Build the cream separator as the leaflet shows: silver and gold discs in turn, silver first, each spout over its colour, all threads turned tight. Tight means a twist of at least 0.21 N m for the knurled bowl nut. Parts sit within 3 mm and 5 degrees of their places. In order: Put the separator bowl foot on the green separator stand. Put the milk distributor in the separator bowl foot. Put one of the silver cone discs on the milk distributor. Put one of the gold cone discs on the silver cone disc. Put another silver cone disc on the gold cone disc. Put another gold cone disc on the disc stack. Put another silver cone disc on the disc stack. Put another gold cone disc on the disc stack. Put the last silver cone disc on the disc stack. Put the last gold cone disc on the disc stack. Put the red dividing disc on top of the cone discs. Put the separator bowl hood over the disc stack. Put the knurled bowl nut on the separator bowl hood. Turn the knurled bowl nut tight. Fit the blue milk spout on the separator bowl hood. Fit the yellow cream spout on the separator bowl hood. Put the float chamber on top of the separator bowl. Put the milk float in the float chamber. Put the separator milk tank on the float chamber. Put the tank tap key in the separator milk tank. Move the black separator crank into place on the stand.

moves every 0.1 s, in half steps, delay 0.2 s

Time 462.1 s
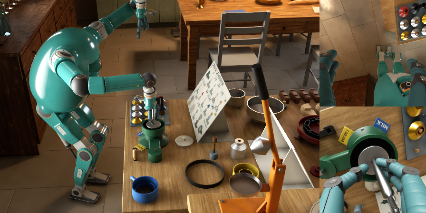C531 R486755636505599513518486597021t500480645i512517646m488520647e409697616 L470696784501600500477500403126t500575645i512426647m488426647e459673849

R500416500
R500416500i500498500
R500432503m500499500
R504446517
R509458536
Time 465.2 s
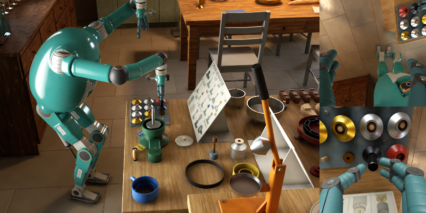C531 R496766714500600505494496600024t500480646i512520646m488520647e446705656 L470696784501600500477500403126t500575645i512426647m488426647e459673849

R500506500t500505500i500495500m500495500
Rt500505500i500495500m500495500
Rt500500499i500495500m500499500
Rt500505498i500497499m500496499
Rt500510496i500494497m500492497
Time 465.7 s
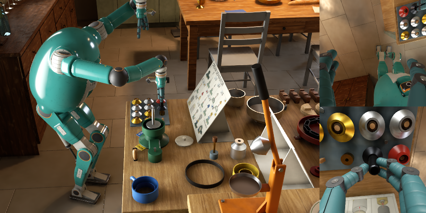C531 R497769714501600505494495600013t500485646i512515647m488515647e445707655 L470696784501600500477500403126t500575645i512426647m488426647e459673849

Rt500515494i500492496m500490496
R500498500t500512495i500493497m500491496
R500488500
R501474498i500492497m500490496
R500464487
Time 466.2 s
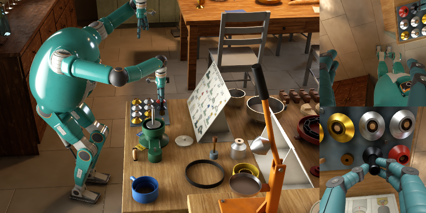C531 R496769714500600505494495600011t500486645i512513646m488514647e445707655 L470696784501600500477500403126t500575645i512426647m488426647e459673849

R497458472500504500500
R494442448500510500500t500512495i500491497m500489496e482462462
R490426430500516500500t500513495
R489414416500522500500
R490412411499526502500
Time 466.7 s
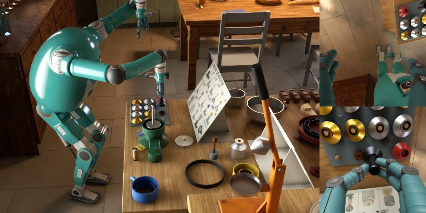C531 R496759708501600505497495600011t500486645i512513646m488514647e443702651 L470696784501600500477500403126t500575645i512426647m488426647e459673849

R490410409499530502500
R488414407500532500500
R488416405500532500500e455454457
R488418402500532500500
R486422398500532500500
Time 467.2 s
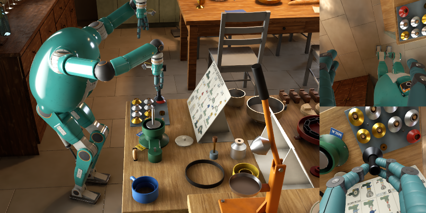C531 R493734681503600505525495597011t500486645i512513646m488514647e433690636 L470696784501600500477500403126t500575645i512426647m488426647e459673849

R486428395499530502500
R484440391499526502500
R482454389500524500500
R483482398500518500500e464488475
R485508415499510502500
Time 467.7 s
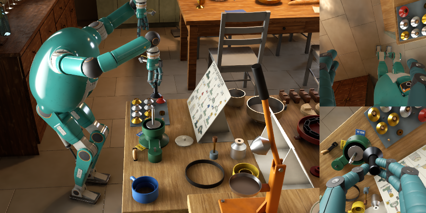C531 R489715653503600504550495587011t500486645i512513646m488514647e421682627 L470696784501600500477500403126t500575645i512426647m488426647e459673849

R489524447
R496526476
R501516493
hold
R499500502
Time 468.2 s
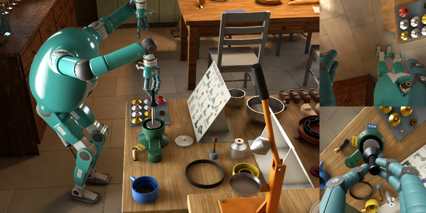C531 R486718638503600504555495583011t500486645i512513646m488514647e414682622 L470696784501600500477500403126t500575645i512426647m488426647e459673849

R499500502
R500502500
R500516500
R497534500500500497500
R497554500
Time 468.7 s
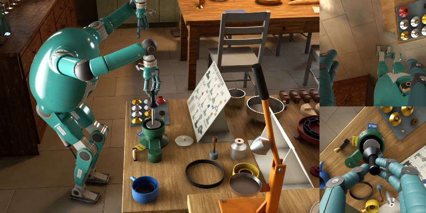C531 R486719638503600503555495583011t500486645i512513646m488514647e414682622 L470696784501600500477500403126t500575645i512426647m488426647e459673849

R500566500
R500574500
R500572500
R500564500
R500554500
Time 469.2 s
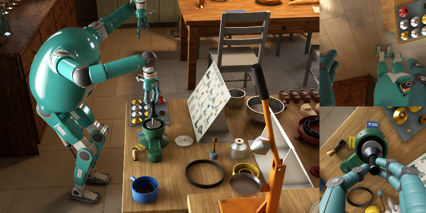C531 R486735638504600503555495583011t500486645i512513646m488514647e412688619 L470696784501600500477500403126t500575645i512426647m488426647e459673849

R500538500e497506497
R500524500
R500510500
hold
R500500500
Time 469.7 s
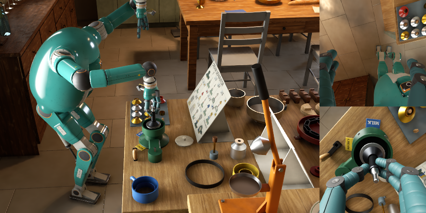C531 R486746638504600503555495583011t500486645i512513646m488514647e411692618 L470696784501600500477500403126t500575645i512426647m488426647e459672849

hold
Rt500512495
Rt500502500i500500501m500498500
Rt500479506i500516504m500515504
Rt500453504i500543504m500542504
Rt500451502i500547502m500547502
Rt500460496i500544496m500537498
Rt500477495i500527495m500525495
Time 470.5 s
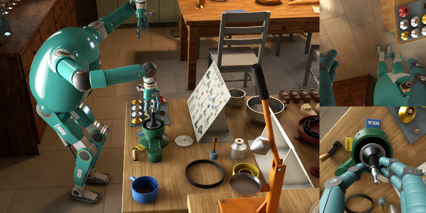C531 R486746638504600503555495583042t500469651i512528651m488528651e411692618 L470696784501600500477500403126t500575645i512426647m488426647e459672849

Rt500487496i500515496m500516496
Rt500494498i500507498m500511497
R500498500t500501498i500498499m500499498
R499484502t500510499i500489499m500490499
R496470507t500511499m500489499
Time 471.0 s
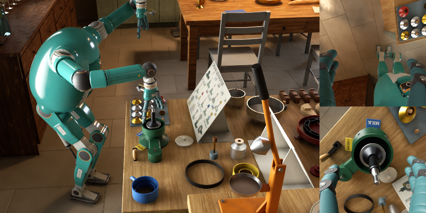C531 R486747638504600503555495583126t500426646i512573647m488572647e411692618 L470696784501600500477500403126t500575645i512426647m488426647e459672849

R490466525499488502500t500512500i500489500m500489500
R482470547499476502500t500508500i500489500m500488500
R475484565499464502500t500506500i500488500m500488500
R471502572499456502500t500505500i500489500m500488500
R471516570496452502500t500506500i500489498m500488497
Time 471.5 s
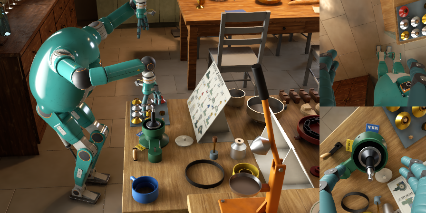C531 R484740643504600503548496588101t500440646i512558647m488557647e411690618 L470696784501600500477500403126t500575645i512426647m488426647e459672849

R475522562496452502500t500507500i500488493m500488492
R477528559499450502500t500508500i500488489m500487487
R478530555499450502500t500509498i500487486m500488487e515508507
R478532552497450500500t500509495i500489490m500489491e514504509
R479534550497450500500t500509491i500491494m500497495 Le501500498
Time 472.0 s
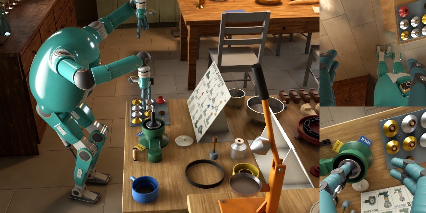C531 R477744660502600501507499600072t500449646i512539641m488537640e413692619 L470696784501600500477500403126t500575645i512426647m488426647e459672849

R481534549498450499500t500510488i500497498m500498498
R479546547497450500500t500512488i500497499m500498499
R483536548497450497500t500510492m500497500e520510514
R479544550496452499500t500506498i500499500m500500501
R478546552497452497500t500497505i500497500m500498500
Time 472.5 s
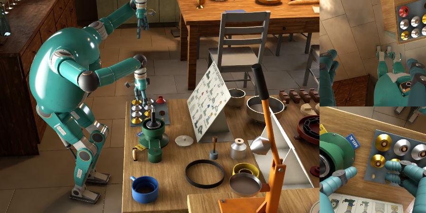C531 R471753674502600499461502592046t500466633i512528631m488529630e417696621 L470696784501600500477500403126t500575645i512426647m488426647e459673849

R476552551498452499500t500494503i500499500m500499500
R478554552498456499500t500500498
R478554552498462499500t500503496i500501500
R480552546498474499500
R485546537501486498500t500502499
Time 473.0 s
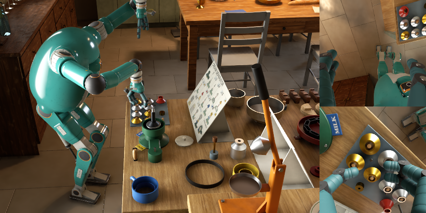C531 R465766687504600497425505566042t500467633i512525630m488526630e423702626 L470696784501600500477500403126t500575645i512426647m488426647e459673849

R489538522t500503499
R496524507
R500512500t500502500
R500504500
hold
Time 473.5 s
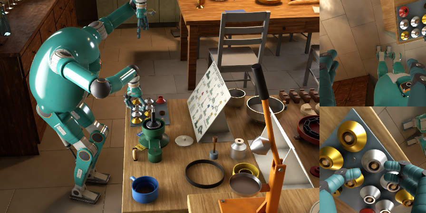C531 R462777695506600498417506556037t500472629i512526630m488526630e427709629 L470696784501600500477500403126t500575645i512426647m488426647e459673849

R500500500
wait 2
R501508498t500504500i500495500m500495500
R501514498499500502500
R500516500t500504500i500495500m500495500
R500512500t500503500i500495500m500495500
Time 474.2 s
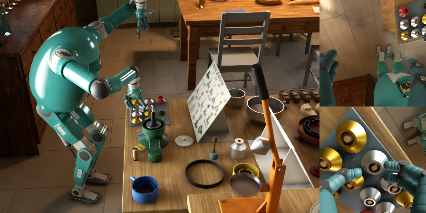C531 R462779695505600498417506556033t500474630i512524630m488524630e427710629 L470696784501600500477500403126t500575645i512426647m488426647e459673849

Ri500495500m500495500
R501502498t500503500i500495500m500495500
Rt500503500i500495500m500495500
Rt500504500i500501500m500501500
R501502498500500500500t500499500i500499500m500499500
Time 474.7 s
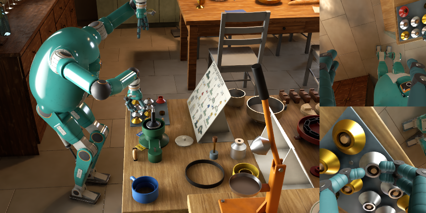C531 R462781695505600497417505556022t500479630i512518631m488518631e427711630 L470696784501600500477500403126t500575645i512426647m488426647e459673849

R501502498t500501498i500498499m500498499
Rt500501498i500496498m500496498
Rt500503499i500496499m500496499
R501498498t500503499
R501486498t500504499i500496499
R501472498t500505498i500495498m500495498
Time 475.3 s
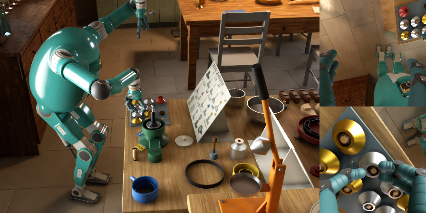C531 R462781695505600497417505556021t500480629i512517630m488517630e427711630 L470696784501600500477500403126t500575645i512426647m488426647e459673849

R501464498t500506497
R502464494i500494498m500495498
R510458482500506500500e493468489
R517448467500514500500
R522432451500524500500
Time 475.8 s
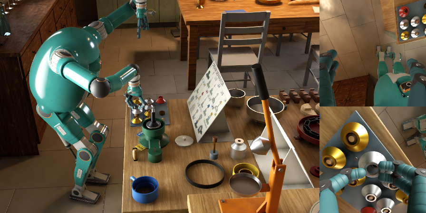C531 R462774694505600497417505556020t500480630i512517631m488516630e427707629 L470696784501600500477500403126t500575645i512426647m488426647e459673849

R530418439500532500500
R534412430500540500500
R534414427499546502500
R535416423499550502500
R536416421500550500500e476456491
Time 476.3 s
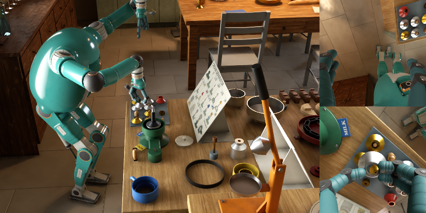C531 R469755681504600497433505574020t500479630i512517631m488516630e420696624 L470696784501600500477500403126t500575645i512426647m488426647e459673849

R537422417500548500500e482460493
R538426412498548499500
R538444407497544500500
R539452405498536499500
R533486410500526500500
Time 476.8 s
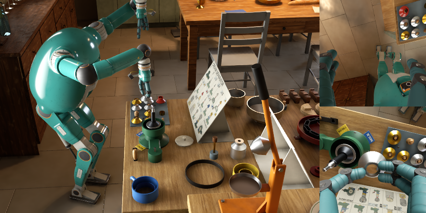C531 R478734659501600495472505596020t500479630i512517631m488516630e415687622 L470696784501600500477500403126t500575645i512426647m488426647e459674849

R527508424498516499500
R516522449
R506524477
R502514494
R500504500
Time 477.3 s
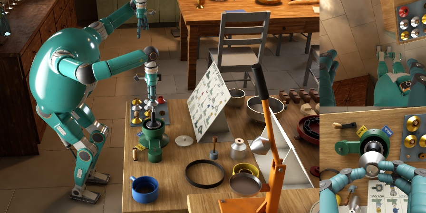C531 R486730638501600495493505600020t500479630i512517631m488516630e415687621 L470696784501600500477500403126t500575645i512426647m488426647e459673848

hold
hold
R499514504503502500500
R499530507507502501500
R501550506
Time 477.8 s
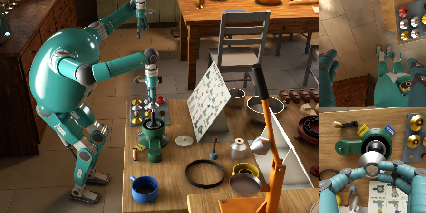C531 R487732637501600495493505600020t500479630i512517631m488516630e415687621 L470696784501600500477500403126t500575645i512426647m488426647e459673848

R502562501e497520495
R500570500e497520495
R500568500
R500560500
R500548500
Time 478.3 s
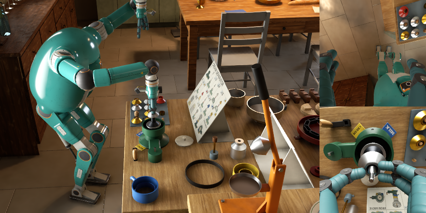C531 R487747638501600497494503600020t500479630i512517631m488516630e414692620 L470696784501600500477500403126t500575645i512426647m488426647e459673849

R500536500
R500522500
R500510500
hold
hold
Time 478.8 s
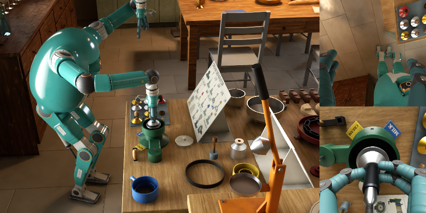C531 R487758638501600498494502600020t500479630i512517631m488516630e414697619 L470696784501600500477500403126t500575645i512426647m488426647e459673849

R500498500t500505497i500495497m500497499
Rt500502499i500498499m500499500
R500496500t500499500i500501500m500501500
R500494500t500497500i500502500m500502500
R497486500t500496500i500504500m500504500
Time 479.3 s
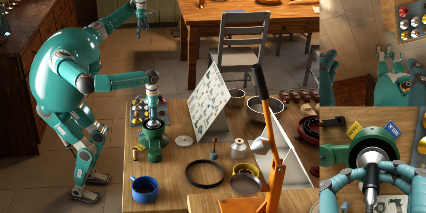C531 R487758638501600498494502600020t500479630i512517631m488516631e414697619 L470696784501600500477500403126t500575645i512426647m488426647e459673849

R492478501500498500500t500492500i500509500m500509500
R471476504500490500500t500495500
R449482512500482500500
R434500536500470500500
R432518566499458502500e464490484
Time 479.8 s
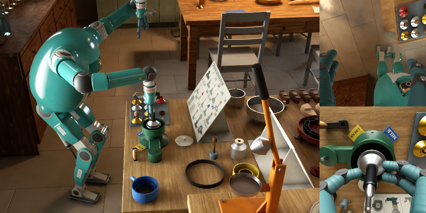C531 R482753639501600497489503599035t500473630i512525631m488524631e412695618 L470696784501600500477500403126t500575645i512426647m488426647e459673849

R441536591497446500500t500501500
R455546605497440500500
R464560610500438500500
R472564606500444500500
R479564589500458500500
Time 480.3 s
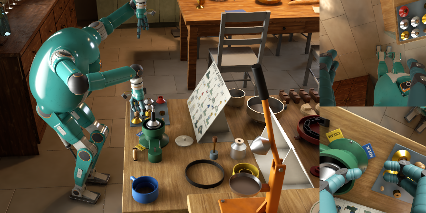C531 R467761660503600496447505584036t500473630i512526631m488526631e406695615 L470696784501600500477500403126t500575645i512426647m488426647e459673849

R487560569500472500500
R494550539
R497538516
R499520502
hold
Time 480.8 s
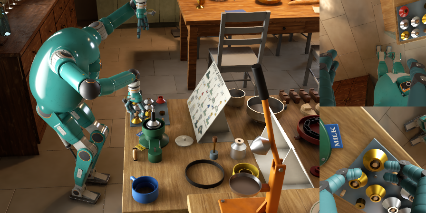C531 R463776678504600496425506566036t500473630i512526631m488526631e416705620 L470696784501600500477500403126t500575645i512426647m488426647e459673849

R501500498
R500500500500498500500
Re500492500
hold
hold
R501508498t500504500i500495500m500496500
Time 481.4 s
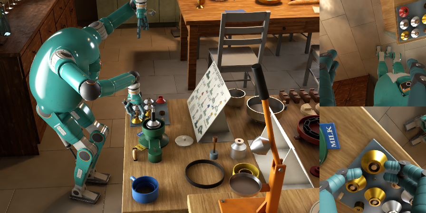C531 R463778678504600497425505566036t500473630i512526631m488526631e417706621 L470696784501600500477500403126t500575645i512426647m488426647e459673849

R501514498t500505500m500495500
R500516500501500498500i500494500m500495500
R500512500t500503500i500494500m500495500
R500508500t500502500i500494500m500495500
Rt500502500i500494500m500495500
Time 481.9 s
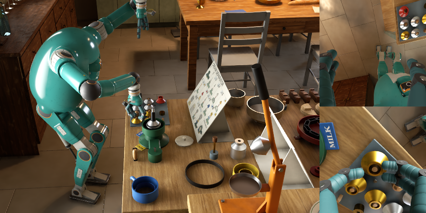C531 R463780678505600497425506566028t500477630i512522631m488522631e417707621 L470696784501600500477500403126t500575645i512426647m488426647e459673849

Rt500503500i500499500m500500499
Rt500504500m500501500
Rt500499500i500499499m500499500
Rt500500498i500496498m500497499
Rt500501498i500494498m500495498
Ri500495499m500496499
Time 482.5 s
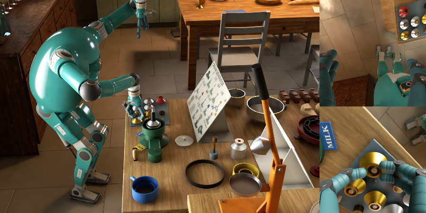C531 R463781678505600497425505566021t500481630i512519631m488519631e416707621 L470696784501600500477500403126t500575645i512426647m488426647e459673849

R501498498t500503499i500496499
R501486498m500496499
R501470498t500504498i500495498m500495498
R503462497m500496498
R505460494500502500500
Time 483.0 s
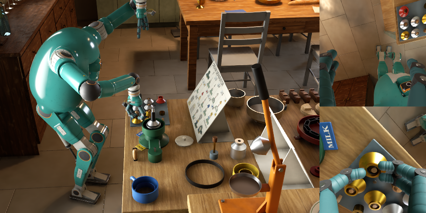C531 R463780678505600497425506566020t500480629i512517631m488517631e416707621 L470696784501600500477500403126t500575645i512426647m488426647e459673849

R511450483502508501500
R517436470502514501500m500496499
R526416456500524500500
R530406447499532502500
R536400441499538502500
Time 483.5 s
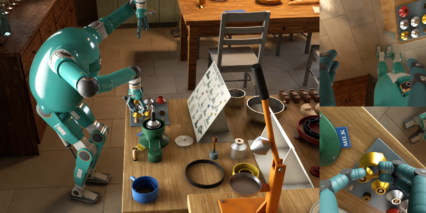C531 R465769676505600498428505569020t500479629i512516631m488517631e414700619 L470696784501600500477500403126t500575645i512426647m488426647e459673849

R538402438500542500500e492454501
R538404435500542500500
R540408429499540502500
R542422423499536502500
R545440423498530499500
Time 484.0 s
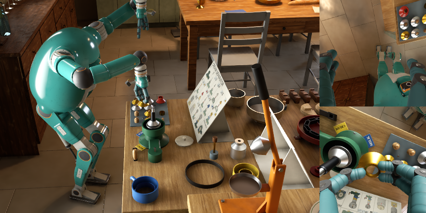C531 R475741659503600496457504590020t500479629i512516631m488517631e411689619 L470696784501600500477500403126t500575645i512426647m488426647e459673849

R541472428498522499500t500506497m500496498
R534502440497514500500i500495498m500495498
R522520461t500507497
R511524480t500506497m500496498
R505516494t500505498i500496498
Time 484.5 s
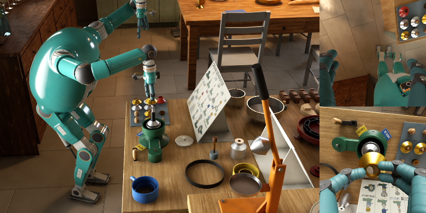C531 R485729640501600496480504598020t500479629i512516631m488517631e414686621 L470696784501600500477500403126t500575645i512426647m488426647e459673849

hold
hold
hold
R497514503500500497500
R495530506498500496500
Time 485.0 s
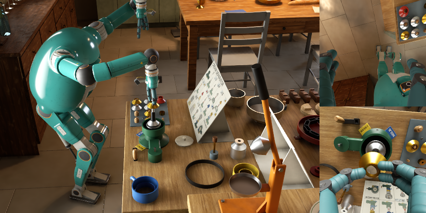C531 R487732637501600495481505598020t500480630i512516631m488517631e415688621 L470696784501600500477500403126t500575645i512426647m488426647e459673849

R496548505e489514491
R499560502e497516495
R500568500e497520495
R500566500
R500558500
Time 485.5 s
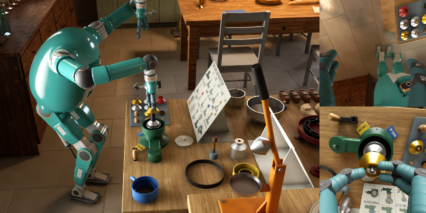C531 R486742638503600494481507598020t500480630i512516631m488517631e413690620 L470696784501600500477500403126t500575645i512426647m488426647e459673849

R500544500
R500532500
R500520500
R500510500
hold
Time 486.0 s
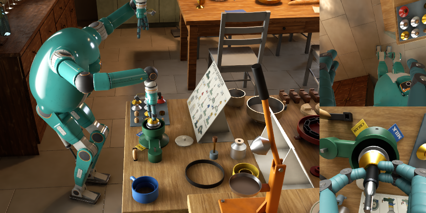C531 R486755638503600494481506598020t500480630i512516631m488517631e413696619 L470696784501600500477500403126t500575645i512426647m488426647e459673849

hold
Rt500502499i500498499m500498499
R500498500t500501500i500499500m500499500
Rt500498500i500502500m500502500
R500496500t500497500i500503500m500503500
R500488500t500495500i500505500m500505500
R494480501t500494500i500509500m500508500
R474476500500498500500
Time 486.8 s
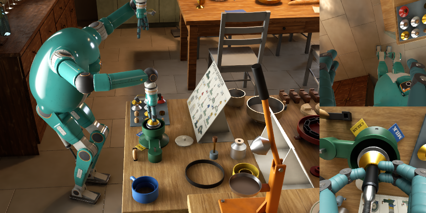C531 R486756638503600494481506598023t500478630i512517631m488518631e413696619 L470696784501600500477500403126t500575645i512426647m488426647e459673849

R452476505500492500500
R431482521500484500500t500499500
R419490545502476501500
R425502575502468501500e465484486
R440514598502462501500
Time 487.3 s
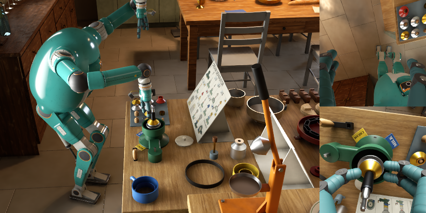C531 R477751640504600494475507597037t500472630i512526631m488526631e406693615 L470696784501600500477500403126t500575645i512426647m488426647e459673849

R460524612502458501500
R473530618500456503500
R484532619500454503500
R490536619502454501500e573526537
R492540620502454501500e578528546
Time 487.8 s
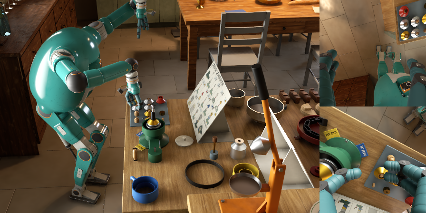C531 R463755666505600496443506582037t500472630i512526631m488526631e406693615 L470696784501600500477500403126t500575645i512426647m488426647e459673849

R496540618500458500500e582532557
R500544614500464500500e580538566
R502550608502470501500e572542570
R503552591503480500500e557540566
R501550568501488498500
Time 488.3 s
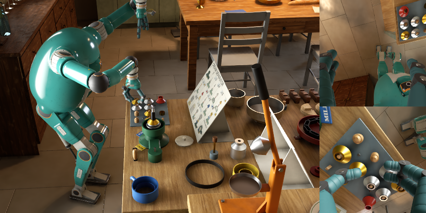C531 R461765697505600497416506553037t500472630i512526631m488526631e428702630 L470696784501600500477500403126t500575645i512426647m488426647e459673849

R499542536
R500530513
R500518500
hold
hold
